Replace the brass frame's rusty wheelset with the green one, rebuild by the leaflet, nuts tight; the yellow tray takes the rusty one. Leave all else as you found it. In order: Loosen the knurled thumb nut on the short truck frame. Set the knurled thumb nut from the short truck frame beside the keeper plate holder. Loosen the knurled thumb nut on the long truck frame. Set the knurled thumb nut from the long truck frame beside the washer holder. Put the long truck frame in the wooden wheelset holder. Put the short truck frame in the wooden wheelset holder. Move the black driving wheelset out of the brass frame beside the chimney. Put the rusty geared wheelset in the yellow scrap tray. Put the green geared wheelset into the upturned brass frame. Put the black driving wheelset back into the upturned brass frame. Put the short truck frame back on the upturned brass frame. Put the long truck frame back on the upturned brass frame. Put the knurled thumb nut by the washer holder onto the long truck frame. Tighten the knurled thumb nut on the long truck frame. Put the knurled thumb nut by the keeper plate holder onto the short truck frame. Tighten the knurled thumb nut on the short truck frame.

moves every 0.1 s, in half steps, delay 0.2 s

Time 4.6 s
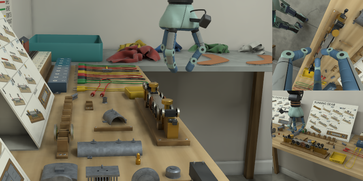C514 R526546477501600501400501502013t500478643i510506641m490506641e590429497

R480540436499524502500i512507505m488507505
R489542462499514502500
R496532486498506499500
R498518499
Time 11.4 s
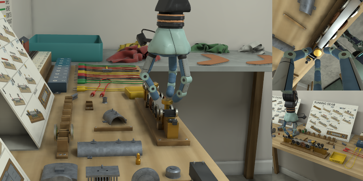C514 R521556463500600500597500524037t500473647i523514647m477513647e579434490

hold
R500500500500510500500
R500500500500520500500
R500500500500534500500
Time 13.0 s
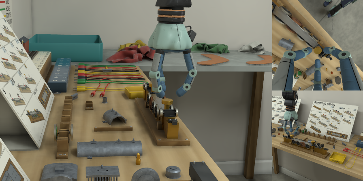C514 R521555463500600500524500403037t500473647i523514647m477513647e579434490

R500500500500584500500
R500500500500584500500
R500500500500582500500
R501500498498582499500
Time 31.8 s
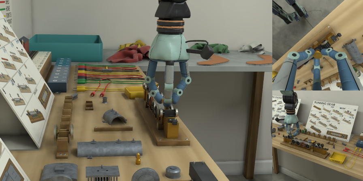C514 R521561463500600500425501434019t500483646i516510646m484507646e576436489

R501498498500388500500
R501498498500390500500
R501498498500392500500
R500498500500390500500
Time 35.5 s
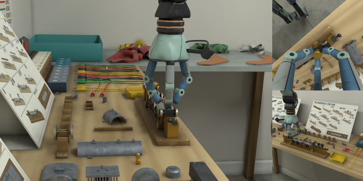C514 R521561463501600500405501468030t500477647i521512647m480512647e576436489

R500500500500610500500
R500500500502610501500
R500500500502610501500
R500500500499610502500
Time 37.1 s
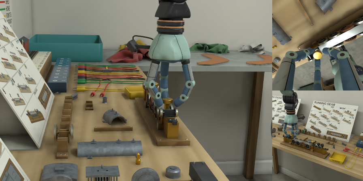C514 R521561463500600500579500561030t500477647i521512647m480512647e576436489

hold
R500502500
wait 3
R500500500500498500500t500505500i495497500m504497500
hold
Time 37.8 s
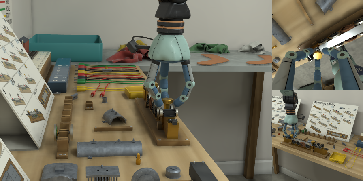C514 R521561463500600500579500561030t500477647i521512647m480512647e576436489

R500500500500496500500t500505500i495497500m504497500
R500500500500488500500t500503500i495496499m505498500
R500500500502450501500t500503499i496497498m503499499
R500500500502412501500t500507497i491495496m508496496
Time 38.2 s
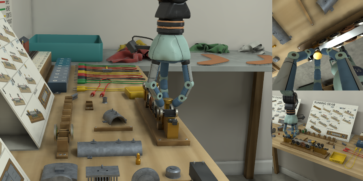C514 R521561463500600500576500565022t500481647i517510648m483509647e576436489

R500500500500396500500t500511495i487492493m513493493
R500500500500392500500t500512494i486491492m515493492
R500500500500392500500t500511495
R500500500500388500500
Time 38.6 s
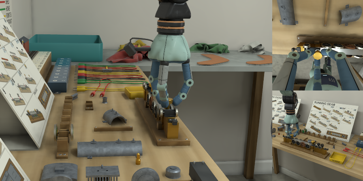C514 R521561463500600500513500599019t500482646i515510647m483508647e576436488

R500498500500388500500
R500498500500388500500
R500500500498390499500
R500498500498390499500
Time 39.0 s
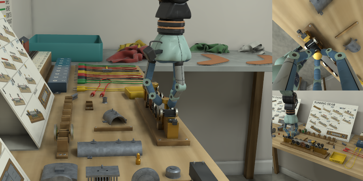C514 R521561463500600500435500576019t500483646i514510647m483508646e576436489

R500498500500390500500i488490492
R500498500500392500500
R500498500500390500500
R500498500500390500500
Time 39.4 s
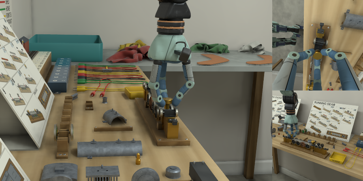C514 R521561463500600500400500503019t500483646i515510646m483508646e576436489

R500498500500392500500
R498498499500390500500
R498498499500390500500
R500498500500388500500
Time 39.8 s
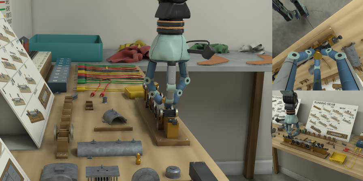C514 R521561463501600500430500429019t500482646i515509646m484508646e576436489

R500498500500390500500i489490493m515495493
R498498499500390500500
R498498499500390500500
R500498500500390500500
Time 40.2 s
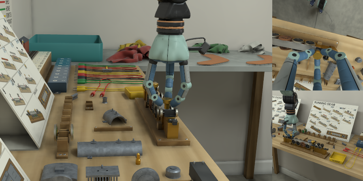C514 R521561463501600500506500400019t500482647i515509647m484508646e576436488

R500498500500390500500
R501498498500390500500
R500498500500390500500
R500498500500390500500
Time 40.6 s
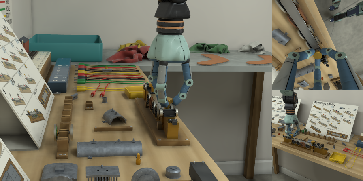C514 R521561463500600501578500438019t500482647i516509647m485509646e576436488

R500498500500390500500
R500498500500396500500i487491493m513494493
R500498500500434500500
hold
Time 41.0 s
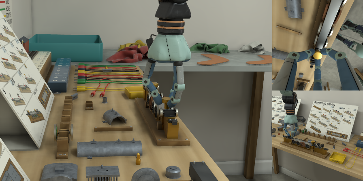C514 R521561463500600501599500514019t500482646i516509647m485509646e576436488

hold
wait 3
R500496500
hold
hold
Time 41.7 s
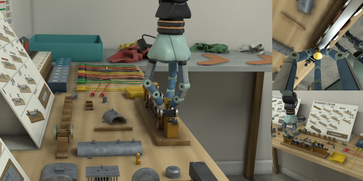C514 R521561463500600501597500523019t500483646i516509647m485509646e576436488

Rt500508496i490493495m510495495
R500498500500502500500t500503499i496498499m503498499
R500498500500504500500t500499500i501501500m499501500
R500496500500512500500t500497500i503501500m497502500
R500498500500548500500t500495500i504502500m497502500
R500500500500588500500
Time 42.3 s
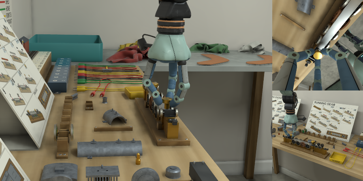C514 R521561463500600501598500518023t500481647i518510647m483510647e576436488

R500500500500606500500i502501500
R500500500500610500500
R502500501500610500500i500500499m499500500
R502500501500610500500
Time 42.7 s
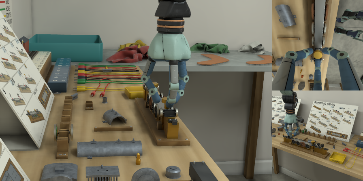C514 R521560463500600501585500448030t500477647i520512647m481511647e576436488

R500500500500612500500
R500500500500608500500
R500500500500610500500
R500500500500610500500
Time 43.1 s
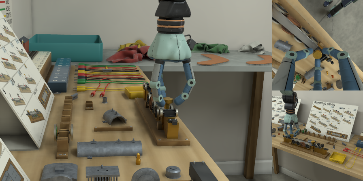C514 R521560463501600501519500402030t500477647i520511646m480511647e576436489

R500500500500610500500
R500500500500608500500
R500500500500610500500
R500500500500610500500
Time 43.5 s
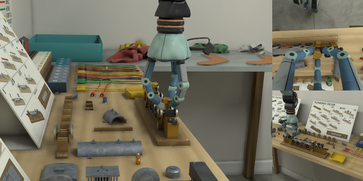C514 R521560463501600500441501419030t500477647i520511646m480511647e576436489

R500500500500608500500
R500500500500610500500
R500500500500612500500
R500500500499610502500
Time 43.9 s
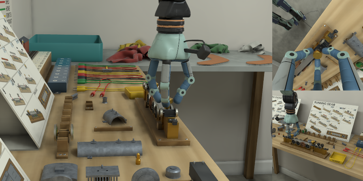C514 R521560463501600500401501489030t500477647i520511646m480511647e576436489

R500500500499608502500
R500500500500610500500
R500500500500610500500
R500500500500610500500
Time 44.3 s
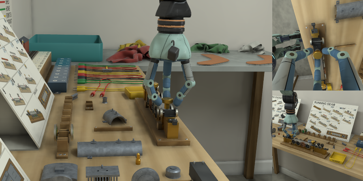C514 R521560463500600500425500566030t500477647i520511646m480511647e576436489

R500500500500610500500
R500500500500608500500
R500500500500608500500
R500500500500608500500
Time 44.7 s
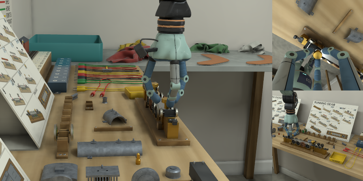C514 R521560463500600500499500600030t500477647i520511646m480511647e576436489

R500500500502612501500
R500500500502602501500
R500500500500562500500
R500500500500522500500
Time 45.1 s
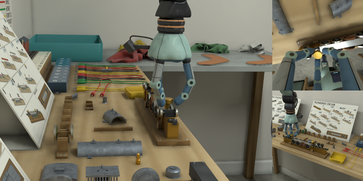C514 R521560463500600501571500570030t500477647i520511646m480511647e576436488

hold
hold
hold
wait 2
R500502500
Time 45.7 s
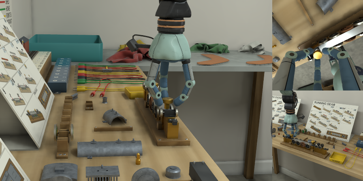C514 R521560463500600501578500563030t500477647i520511646m480511647e576436488

hold
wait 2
R500500500500498500500t500505500i496498500m505497500
hold
R500500500500496500500t500506500i496498500
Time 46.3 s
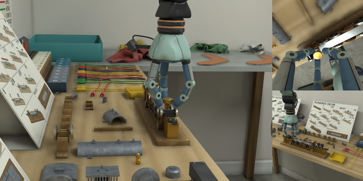C514 R521561463500600501577500563029t500477647i520511646m480511647e576436488

R500500500500488500500t500506500i496498500m501500500
R500500500500450500500t500502499i498499499m504498498
R500500500498412499500t500506497i493496497m509495496
R500500500498394499500t500509495i489493494m514492493
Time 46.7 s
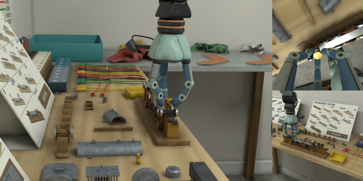C514 R521561463500600501565500576022t500482648i517510647m483510647e576436488

R500500500500390500500t500511495i487491493m516492492
R500498500500390500500m515493492
R500498500500388500500
R500498500500390500500
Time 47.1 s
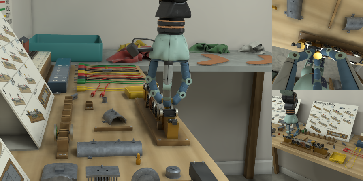C514 R521561463500600500489500599019t500483646i515510646m484508647e576436489

R500498500500390500500
R498498499500390500500
R498498499501388498500
R498498499501388498500
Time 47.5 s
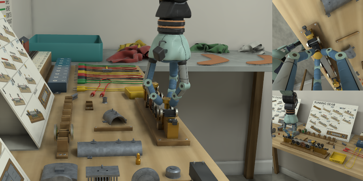C514 R521561463500600500420500560019t500483646i515509646m484508647e576436489

R498498499498388499500
R500498500498390499500t500510495i489491493m515495492
R500498500500392500500
R500500500500388500500
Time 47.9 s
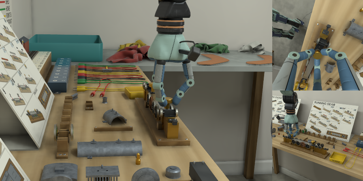C514 R521561463501600500402501481019t500483647i516509646m485508646e576436489

R501500498500392500500
R501500498500392500500i487493493m512493494
R501500498500390500500
R500500500500390500500
